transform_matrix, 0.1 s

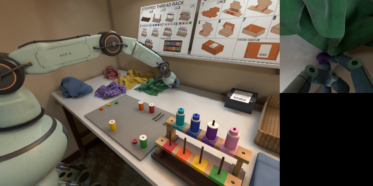R 792 -136 793, 59 0 -80, 80 1 59, 18, tips 0 27 99, 11 6 147, -10 6 147. Base. Camera -17 -615 1228, 62 64 -46, 69 -72 -8
matrix: -0.009 0.804 0.594 0.792 1.000 0.013 -0.003 -0.136 -0.010 0.594 -0.804 0.793; gripper: 0.018; thumb: 0.000 0.027 0.099; index: 0.011 0.006 0.147; middle: -0.010 0.006 0.147
base: 0.000 0.000 0.000

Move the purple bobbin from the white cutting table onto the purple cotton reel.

matrix: -0.018 0.807 0.590 0.777 1.000 0.019 0.004 -0.138 -0.008 0.590 -0.807 0.793; gripper: 0.017; thumb: 0.000 0.026 0.098; index: 0.010 0.006 0.147
